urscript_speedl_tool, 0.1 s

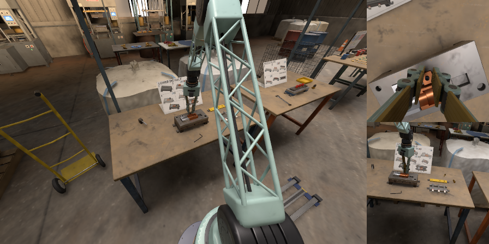R 60 663 882, -1 100 0, 100 1 -9, 18. Base. Camera 775, 0 67 75, 100 0 0

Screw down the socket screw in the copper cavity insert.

speedl(in_tool([-0.004, -0.015, 0.000, 0.02, -0.03, -1.44]), a=5)
rq_move(221)
set_base([0.000, 0.000, 0.00])
